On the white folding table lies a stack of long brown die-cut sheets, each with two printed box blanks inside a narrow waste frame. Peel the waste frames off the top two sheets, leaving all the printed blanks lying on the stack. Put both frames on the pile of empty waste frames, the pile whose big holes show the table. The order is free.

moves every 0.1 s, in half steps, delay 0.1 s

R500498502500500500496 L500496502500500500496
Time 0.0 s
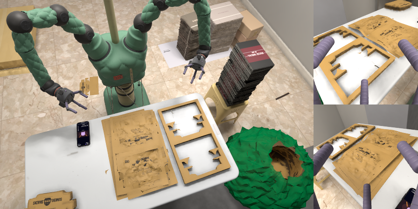C561 R408750383588512455461468414102e351660440 L562753438461518410414459529102e556662513

R501500504498500502500 L494500501
R505504507495498503490 L486506497502500500491
R510512512490496508500 L467518491505500503500
R519522518485494515482 L448530485509500506485
R528532524479492520500 L425544478514500509500
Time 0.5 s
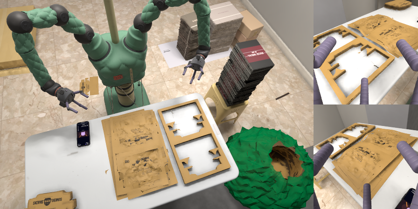C561 R409751384589513456462465414091e351661440 L560754437461519410414458529090e556663512

R534542532474490525491 L408556472516498512492
R538546534470488528500 L396564468518498512500
R539550537467488532490 L390568467520498512492
R539550537467488532500 L389570466522500513500
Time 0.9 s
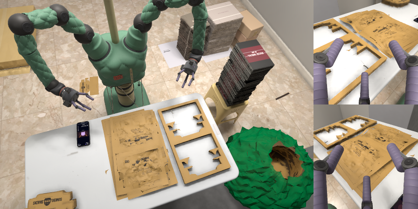C561 R414758388589519458472449419074e352663438 L546763432460524412416451524077e556666507

R541552537467488532491 L389570466522500513492
R541552539467486532500 L389570466522500513500
R541552537467486532491 L389570466520500512493
R541550537467486532500 L389570466520500512500
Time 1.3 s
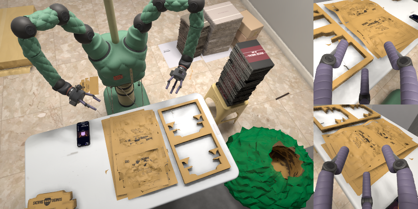C561 R421766394588526460488431429058e354666437 L529775426458531415420443518063e556672498

R541550537467488532491 L388570468520500512492
R541550537467488532500 L389570466522498513500
R541552539467488532491 L388570468522498513494
R539552537469488532500 L394566470520498512500
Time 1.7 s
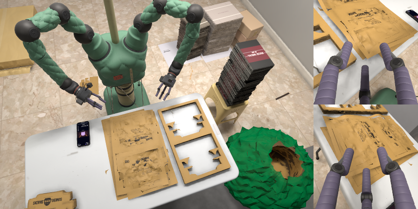C561 R427774399585534460505419442042e358670436 L511786421456537418425435511049e554681486

R539550537469488532491 L403560474518500512500
R539550537469486532500 L423548478514500509500
R541550539467486532493 L444534484511500506500
R537548536467488530500 L463520492
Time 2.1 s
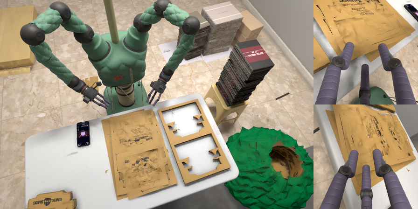C561 R434783405582541459523412458026e362674435 L497796416454542422429430505046e550688475

R534544534470490526500
R529536527477492522500
R520526521484494517500
R514514513489496512500
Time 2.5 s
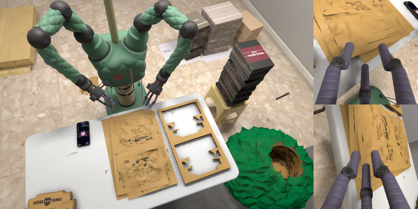C561 R439790409578545457537411473022e367679436 L494798415453543423430429503046e549689474

R507506508494498507497
R503500505497498504497
R500498502500500500497
R500498502500500500500
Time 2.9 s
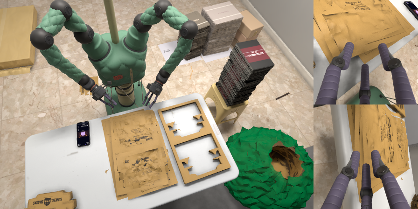C561 R440792410577547457541412477019e368679436 L494798415453543423430429503046e549689474

hold
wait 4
R500494502 L498496502
L498494502
hold
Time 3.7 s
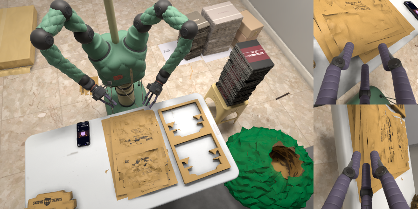C561 R440792410577547457541412477019e368679436 L494798415453543423430429503046e549689474

R498496502
hold
hold
hold
L508510493
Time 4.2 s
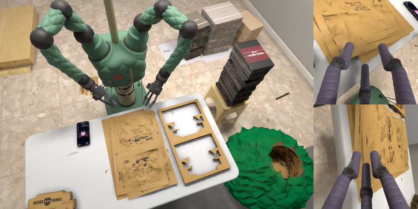C561 R440791410577547457541412477019e368679436 L494797415453543423430429503046e549689474

L513522486
L515530477
L514528470
L507518467
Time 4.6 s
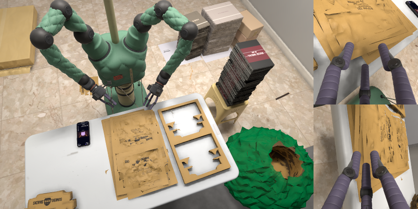C561 R440791410577547457541412477019e368679436 L495801413453543423430429504046e549693472

L499508465
L490498467
L479494471
L465492474
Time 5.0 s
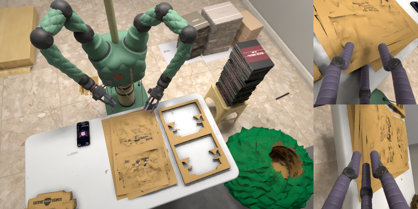C561 R440791410577547457541412477019e368679436 L495803407453543423430429504046e547694468

L450492477
L437492481
L426492482
L422494484
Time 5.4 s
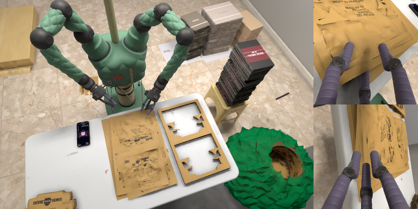C561 R440791410577547456541412477019e368679436 L488802404453543423430429503046e541693462

L422496484
L426498484
L435496486500500500468
L455496493
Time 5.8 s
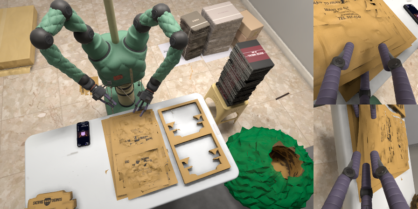C561 R440791410577547456541412477019e368679436 L476802401453543423430429503046e532694456

L474494497500500500460
L490494500500500500460
L498492502500500500460
L500490500500500500473
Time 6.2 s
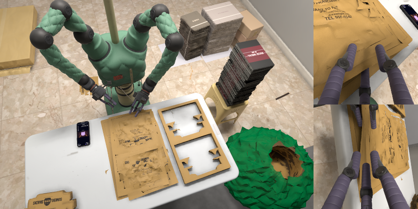C561 R440791410577547457541412477019e368679436 L471801400453543423430429503018e529693454

hold
L500490502
L500490502
L500480500
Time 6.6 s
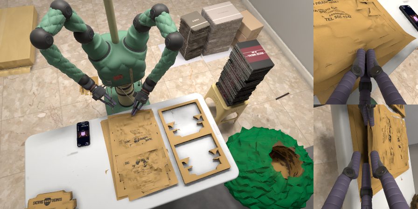C561 R440791410577547457541412477019e368679436 L471800400453543423429429503004e529692454

L501470496
L502448492
L501430486
L503414478
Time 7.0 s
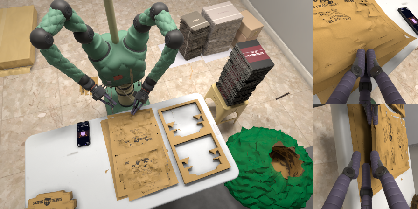C561 R440791410577547457541412477019e368679436 L472796399453543423429429503004e528686456

L504410472
L505408468
L507412467
L506426471
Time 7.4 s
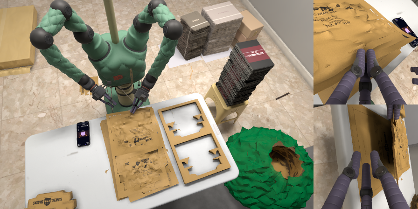C561 R440791410577547457541412477019e368679436 L472782394453543423429429503004e525672460

L505444478
L502464488
hold
hold
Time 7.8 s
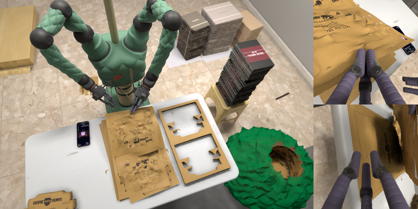C561 R440791410577547457541412477019e368679436 L473774391453543423429429503004e523667462

hold
hold
hold
hold
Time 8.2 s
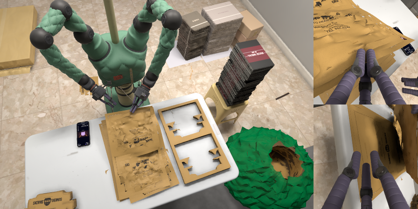C561 R440791410577547457541412477019e368679436 L473774391453543423429429503004e523666462

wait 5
R500492500506502499500 L500510508
R500488500514506501497 L501526516
R501480496524512501497 L500552531
R501474494534516503500 L498574540
R500470492540518502500 L499586545
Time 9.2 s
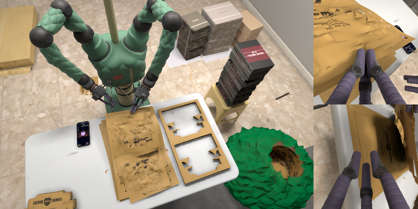C561 R440790410575551458540414468019e369674437 L473779393453543423429429503004e525672460

R500468492542520503496 L499588543
R498468491544520503500 L501584535500498500500
R500468492544520503500 L502580531
R500466492544520503500 L503576525
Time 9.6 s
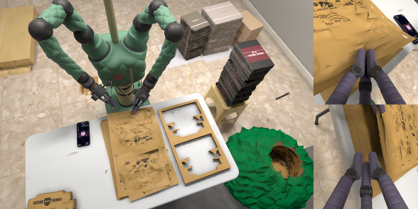C561 R440785408570561463537425445012e372664439 L473792399453543423430429503004e529686457

R502468490544522503497 L503572525e524580481
R511474488544522503500 L502560521e519568486
R524484483545522501500 L501546516
R544498476545520501500 L500528510
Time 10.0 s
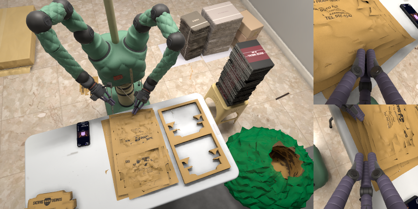C561 R441781406565570471530441425009e375656438 L473804402453543422430429503004e532697455

R561510474545520501500
R572516470544520503500
R576520469544520503500
R576520467544522503500
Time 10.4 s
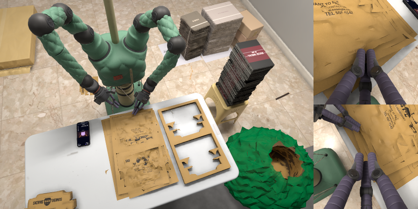C561 R449783402562577482522462410009e383656428 L473807403454543422429429503004e533699455

R576520467544522503500
R572520468540520502500
R569518472538520502500
R565516473536518502500
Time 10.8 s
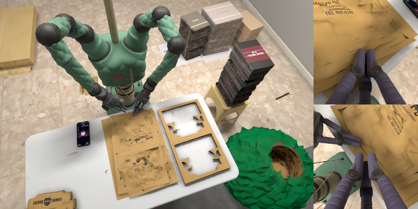C561 R461786397559581495513484402009e393658416 L473807403454543422429429503004e533699455

R565516473536518502500
R565516473538518502500
R567518471540520502500
R570518470542520503500
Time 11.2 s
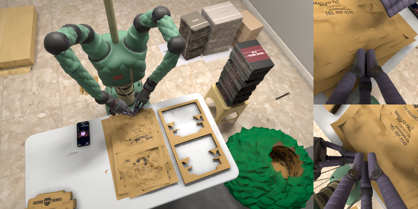C561 R472789392558581506503504400009e402664410 L473807403454543422429429503004e533699455

R569522472540520502500
R567528475538520504500
R557540483528514502500
R545550491518510502500
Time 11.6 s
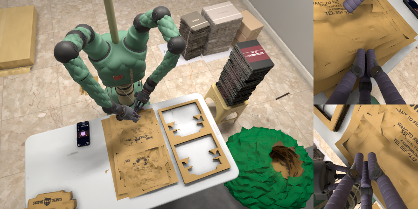C561 R484794387558580518492527404009e410672406 L473807403454543422430429503004e533699455

R533556499
R524554503
R513546505
R507534504
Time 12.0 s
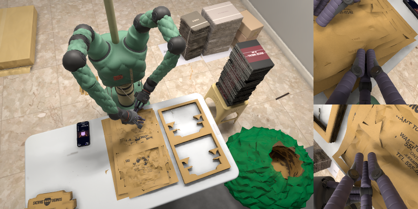C561 R488802387558579520490531406009e415681402 L473807403454543422430429503004e533699455

R502524502
R500516502
hold
hold
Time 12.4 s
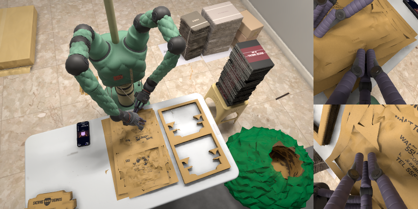C561 R489806387558579520490531405009e415684402 L473807403454543422430429503004e533699455

hold
hold
hold
hold
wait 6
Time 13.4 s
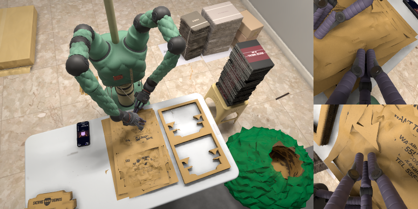C561 R489807387558579520490531405009e415684401 L473807403454543423430429503004e533699455

hold
hold
hold
hold
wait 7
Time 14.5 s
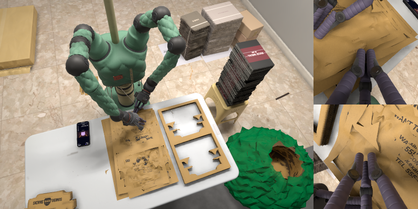C561 R489807387558579520490531405009e415684401 L473807403454543423430429503004e533699455

hold
hold
hold
hold
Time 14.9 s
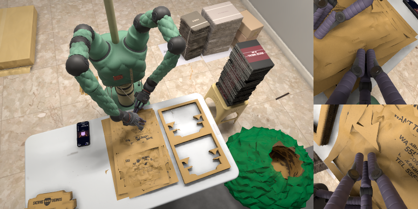C561 R489807387558579520490531405009e415684401 L473807403454543423430429503004e533699455

hold
hold
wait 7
R500500502 L500494500
R500502502 L500490498500500500510
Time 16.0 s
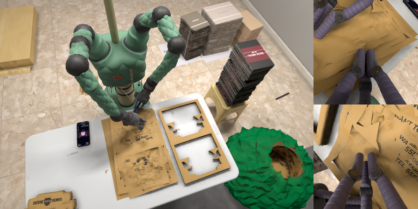C561 R489807387558579520490531405009e415684401 L473807403454543423430429503004e533699455

L502486492500500500509
L501486488
L501488484
L501492484
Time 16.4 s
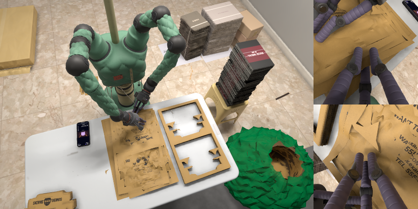C561 R489807387558579519490531405009e415684401 L473805401453543423430429503014e532697454

L501492486
L501490488500500500512
L500488492
L499488494
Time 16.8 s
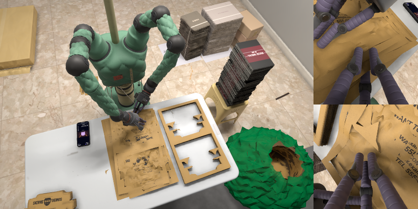C561 R489807387558579519490531405009e415684401 L473804399453543423430429503015e531696454

L501490496
hold
hold
hold
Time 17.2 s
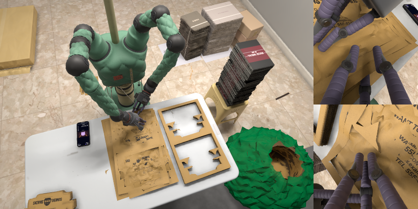C561 R489807387558579519490531405009e415684401 L474803399453543423430429503027e531695454

hold
hold
hold
hold
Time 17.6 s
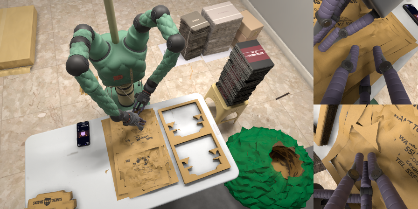C561 R489807387558579519490531405009e415684401 L474803399453543423430429503027e531695454

hold
hold
hold
hold
hold
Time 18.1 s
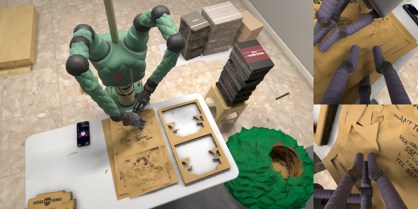C561 R489807387558579519490531405009e415684401 L474803399453543423430429503027e531695454

hold
hold
hold
hold
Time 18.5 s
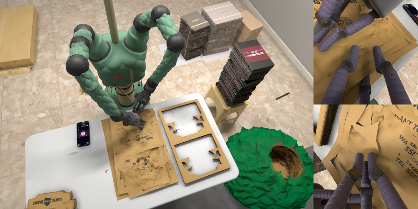C561 R489807387558579519490531405009e415684401 L474803399453543423430429503027e531695454

hold
hold
hold
hold
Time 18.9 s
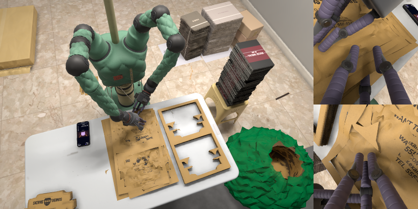C561 R489807387558579519490531405009e415684401 L474803399453543423430429503027e531695454

hold
hold
hold
hold
hold
